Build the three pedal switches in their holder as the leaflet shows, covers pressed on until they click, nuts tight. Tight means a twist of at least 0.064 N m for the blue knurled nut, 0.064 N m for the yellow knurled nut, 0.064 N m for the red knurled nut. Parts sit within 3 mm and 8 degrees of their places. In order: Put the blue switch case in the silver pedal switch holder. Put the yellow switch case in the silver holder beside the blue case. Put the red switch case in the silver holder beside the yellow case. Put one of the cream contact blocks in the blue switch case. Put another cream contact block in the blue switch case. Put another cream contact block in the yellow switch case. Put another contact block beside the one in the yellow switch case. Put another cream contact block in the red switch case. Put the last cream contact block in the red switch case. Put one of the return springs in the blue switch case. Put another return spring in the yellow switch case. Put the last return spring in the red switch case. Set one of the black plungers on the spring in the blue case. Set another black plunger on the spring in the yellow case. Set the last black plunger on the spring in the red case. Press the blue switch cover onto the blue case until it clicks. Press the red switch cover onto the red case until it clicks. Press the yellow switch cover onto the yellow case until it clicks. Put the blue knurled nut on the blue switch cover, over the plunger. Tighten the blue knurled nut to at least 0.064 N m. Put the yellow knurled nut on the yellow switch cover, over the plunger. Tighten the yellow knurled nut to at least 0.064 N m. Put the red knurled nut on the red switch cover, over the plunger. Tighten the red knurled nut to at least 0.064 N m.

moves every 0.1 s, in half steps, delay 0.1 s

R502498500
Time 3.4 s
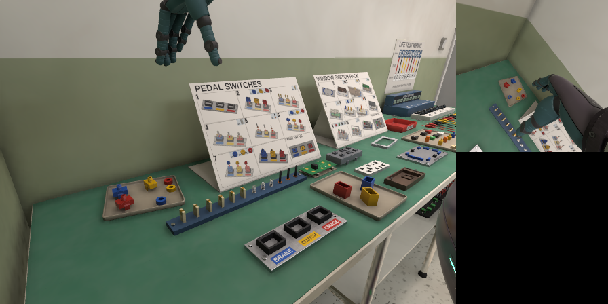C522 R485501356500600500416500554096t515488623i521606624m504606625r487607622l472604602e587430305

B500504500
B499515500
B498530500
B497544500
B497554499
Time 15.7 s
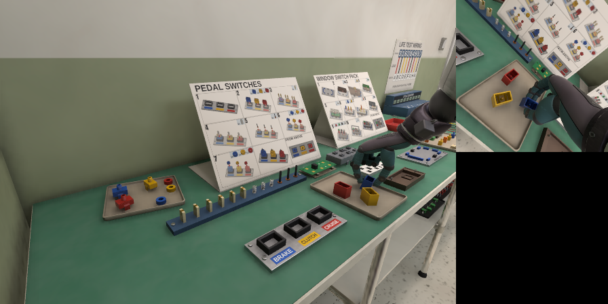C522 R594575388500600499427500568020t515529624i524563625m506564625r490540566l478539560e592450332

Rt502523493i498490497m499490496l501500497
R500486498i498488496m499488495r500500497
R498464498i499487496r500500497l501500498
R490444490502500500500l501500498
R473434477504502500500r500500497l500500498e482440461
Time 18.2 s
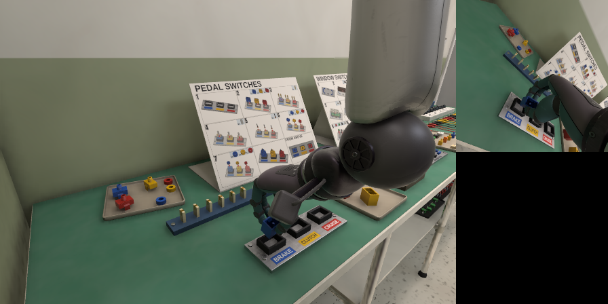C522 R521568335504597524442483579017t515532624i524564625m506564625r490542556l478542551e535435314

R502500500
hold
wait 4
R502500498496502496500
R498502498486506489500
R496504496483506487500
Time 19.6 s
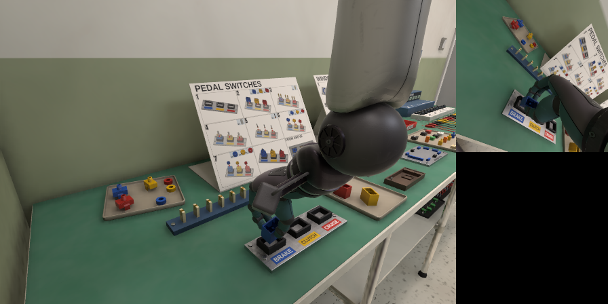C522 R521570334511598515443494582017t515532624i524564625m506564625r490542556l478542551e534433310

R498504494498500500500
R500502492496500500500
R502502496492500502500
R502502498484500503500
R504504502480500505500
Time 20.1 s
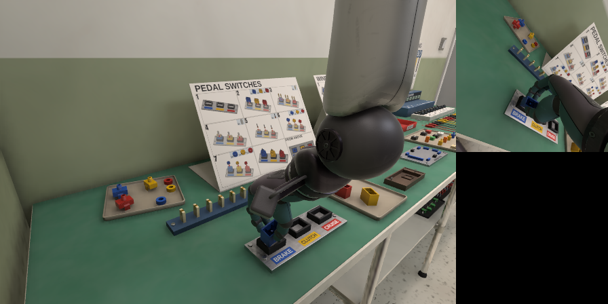C522 R521571333511598514443495582017t515532624i524564625m506565625r490542556l478542551e534433311

R504504504476500503500t504520493i497487496r500501500
R504506506476500503500
R504508506474500503500
R504510506478500505500
R504514504
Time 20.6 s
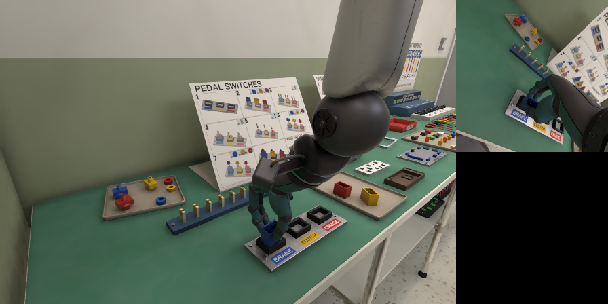C522 R521571335509600498443506582017t515532624i522564625m506564625r490543556l478542551e543431313

R504516502492500502500
R502518498
R502516496
hold
hold
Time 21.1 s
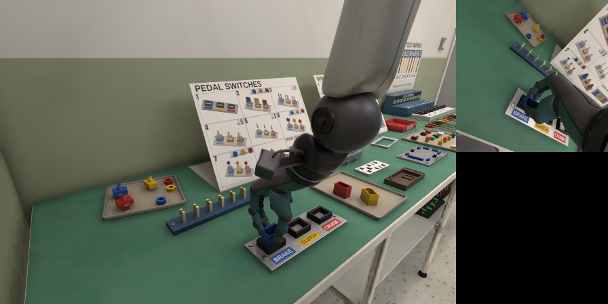C522 R521574336507599491443511582017t515532624i522564625m506564625r490543556l478542551e547432317

hold
R502502496t501511497i500493498m500495498
Rt500499500i500499500m500499500
Rt500498500i500502500m500502500
Rt500496500i499504500m500504500
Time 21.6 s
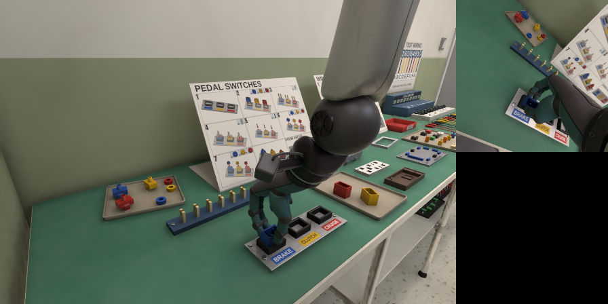C522 R521574336507599492443511582018t515531624i523564625m506564625r490543556l478542551e547433318

Rt500493500i500508500m500508500r500499502l500499501
Rt500493500i501508500m500507500r500500504l501497503
Ri501509500m500503500r500499503l500499504
Ri501502500r500498506l501498504
R502486500i501499500m501499500r500498505l501499506
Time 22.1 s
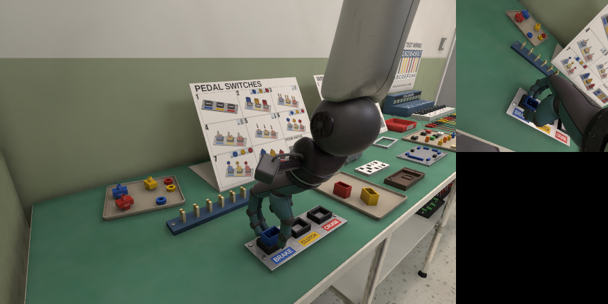C522 R521575335507599491443511582035t515523624i523573625m506572625r490542559l478540553e546433318

R502468500r500500504
R510448504500496500500r500500502l500500503
R524440511500490500500r500500502
R543444522502482502500
R563460536502474502500
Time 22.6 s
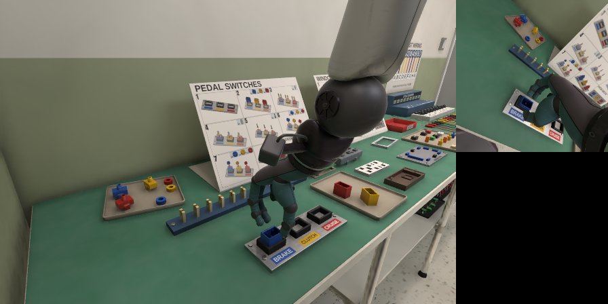C522 R522568336507599491442511580034t515522624i524572625m507571625r490541565l479539559e551427312

R576476541502468504500
R580488545502466504500
R578494543502466504500
R574498539502468504500
R572498539502468504500
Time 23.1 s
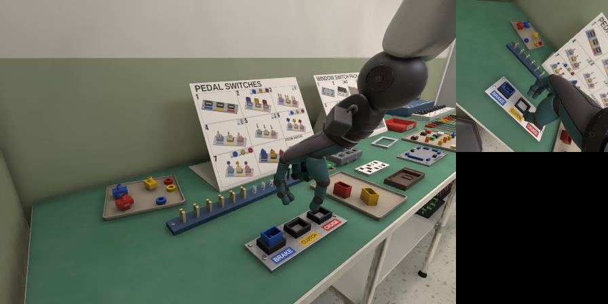C522 R537562344507600494425509566034t515522624i524572625m507571625r490541566l479539559e582426314

R574498541502470504500
R576498543502470504500e713618458
R578498545502470504500
R578498543502468504500e626598453
R580498545502466504500e567552467
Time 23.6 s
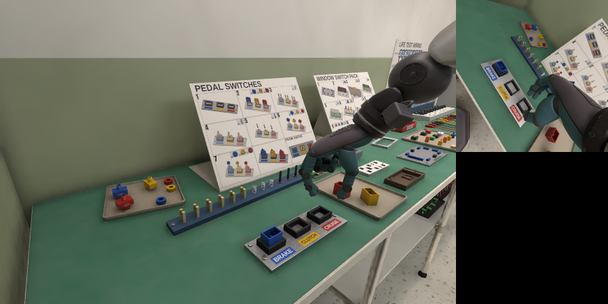C522 R552562353506600497412507546034t515522624i524572625m507571625r490541566l479539559e625446309

R584498547502464504500e523516485
R586498551502460506500e508510498
R592498554502458506500e510522506
R594500554500456506500e511534514
R590506551500460504500e503534524
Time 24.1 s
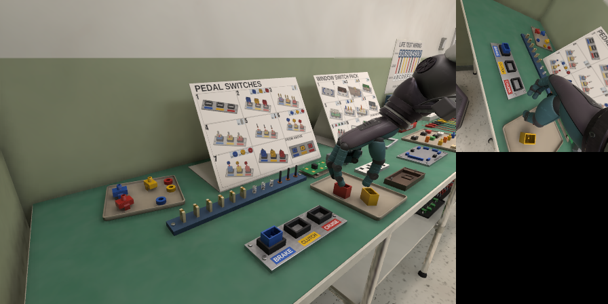C522 R571562364503600499402503521034t515522624i524572625m507571625r490541566l479539559e635454305

R578512543500466504500e491528532
R553520532500474502500e483518535
R533524519e483512531
R514518507500492500500e487506521
Re494502508
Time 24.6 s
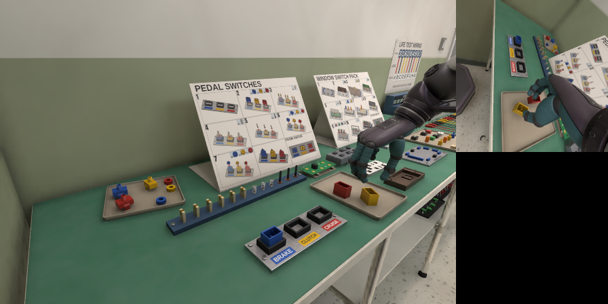C522 R586565373500600500400500498034t515522624i524572625m507571625r490541566l479539559e634460310

hold
hold
hold
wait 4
R498518500e494504510
R500538500500502500500e489510520
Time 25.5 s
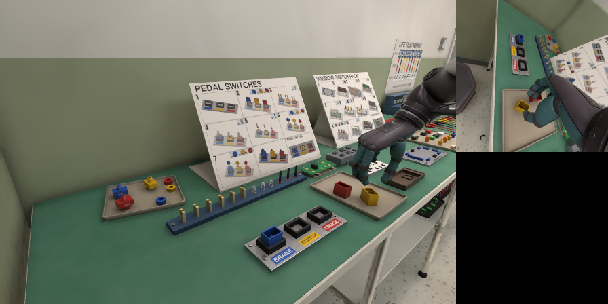C522 R587566373500600500400500496034t515522624i524572625m507571625r490541566l479539559e633460311

R500550498e483512527
R500546498e483512527
R500530498e487506519
Re492502508
hold
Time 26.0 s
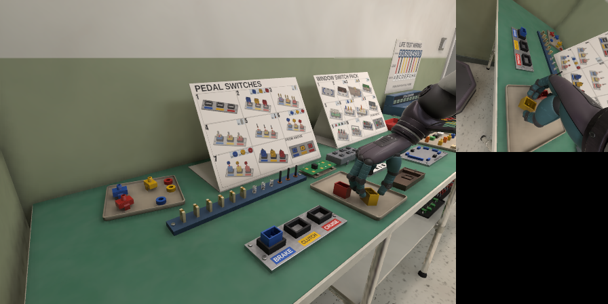C522 R587575373500600499400500497034t515522624i524572625m507571625r490541566l479539559e630462316

hold
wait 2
Rt500505500i500495500m500496500
hold
Ri500495500m500495500
Rt500504500i500495500m500495500
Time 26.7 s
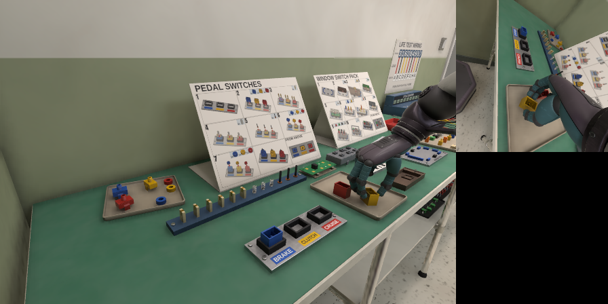C522 R587575373500600500400500497028t515525624i524568625m507569625r490541566l479539559e630462316

Rt500504500i500495500
Ri500495500m500495500
Rt500499500i500495500m500495500
Rt500501500i499499500m499500500
Rt501511497i499496498m499497498r500500499l500500499
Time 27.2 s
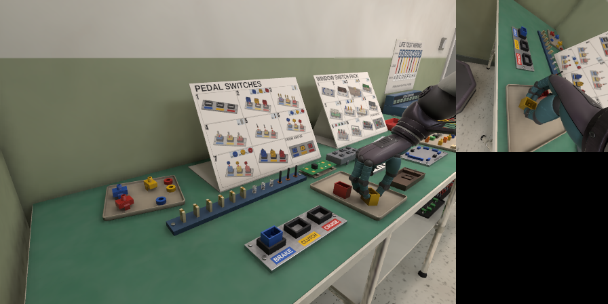C522 R587575373500600500400500497020t515528625i524562626m507563626r490541566l479539559e630462316

Rt502521494i498494497m499495497r500500497l501500497
Rt503524492i498490497m500491496
Ri498489497r500500497
Rt502521493i499488496m500490496r500500497l501501498e488492508
Rl501501498e469478519
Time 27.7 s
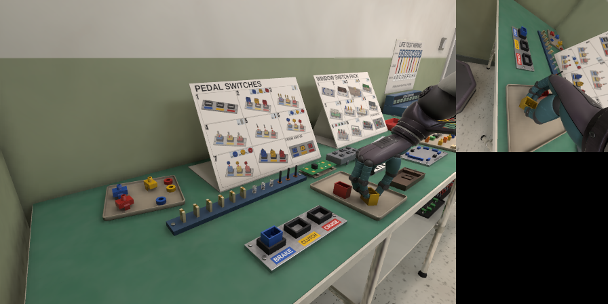C522 R587575373500600500400500497017t515531624i523563626m506563625r490541563l479539556e630462316

Rr500500497l500500498e447464530
Rr500500497l500500498e435460535
Re429462535
Rr499501497l500501498e425468535
Re423472535
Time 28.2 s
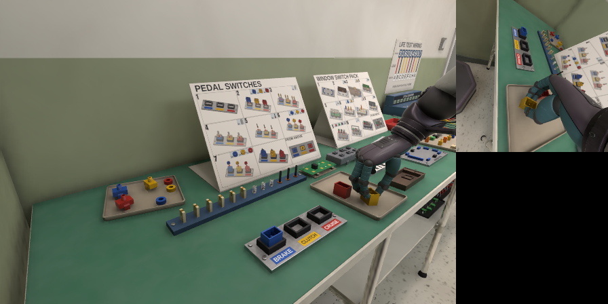C522 R587575373500600499400500497017t515531624i524562625m507563625r491541559l479540553e620456322

Re419478535
Rr500501499l500501499e417484535
Re415490535
Re413494533
Re413500533
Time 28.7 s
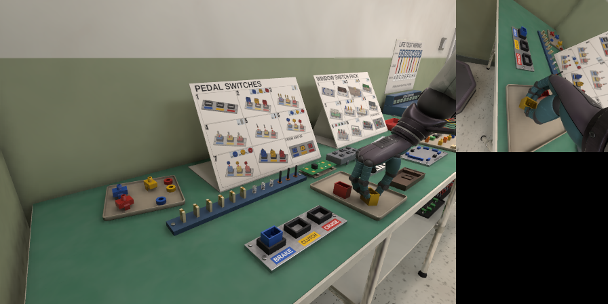C522 R587575373500600499400500497017t515531624i524562625m507563625r490542556l478541551e602451330

Re411508531
Re409514532
Re407522530
Re405528528
Re405536526
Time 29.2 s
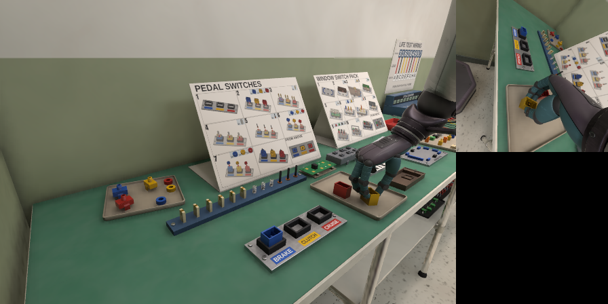C522 R587575373500600499400500497017t515531624i524562625m507563625r490542556l478541551e583453336

Re405544524
R500500498e407552522
R500498498e411558518
R500482498e432536507
R498462498e456500494
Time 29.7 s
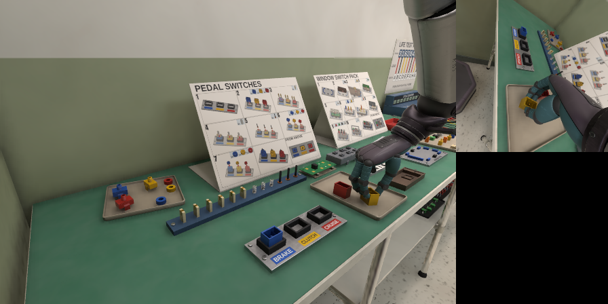C522 R587575373500600499400500497017t515531624i524562625m507563625r490542556l478541551e563463342

R490444492502506500500e471466483
R475436483504514502500e473444473
R457446472504524504500e467436463
R440460462506534506500e462434457
R430476457508540506500e460438456
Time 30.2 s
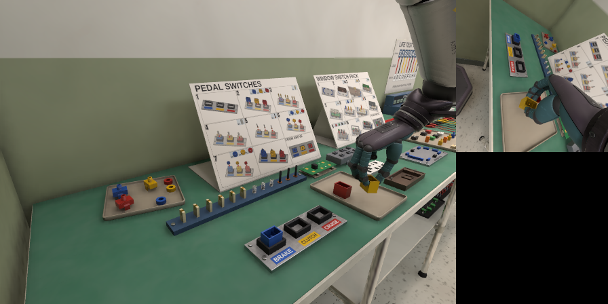C522 R583565371499600501400499504017t515531624i524562625m507563625r490542556l478541551e555457338

R424486455508542506500e458442454
R422494453510544506500e458448454
R420498453510544506500
R420498451510544506500
R420498451510544506500e448464448
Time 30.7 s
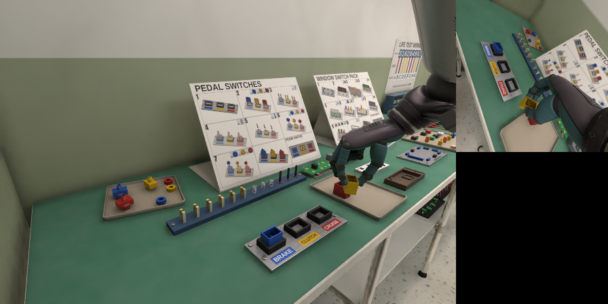C522 R567562363496600509406494534017t515531624i524562625m507563625r490542556l478541551e546445328

R420498451510544504500e438472446
R422500451512544502500e434476443
R422502451512544502500e430482439
R422504451510544502500e407498428
R428510457510540500500e389518422
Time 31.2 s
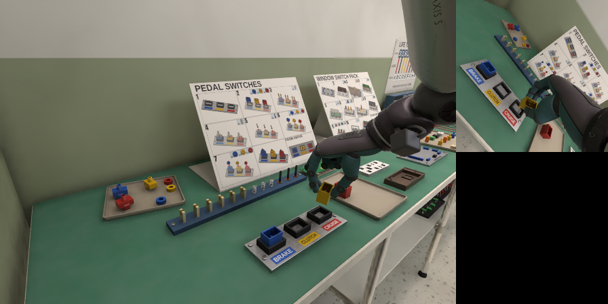C522 R549562353498598518423487562017t515531624i524562625m507563625r490542556l478541551e534438316

R436516460510536500500e381534419
R453524470508528498500e389554428
R471532479506520500500e369594421
R486526491t504521493r500501499e389594432
Re428568453
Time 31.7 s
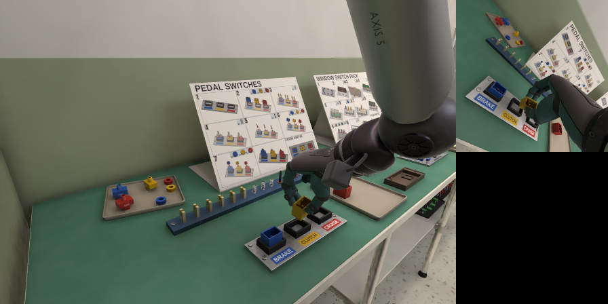C522 R537566346504597523440484579017t515531624i524562625m507563625r490542556l478541551e509446300

hold
hold
hold
hold
hold
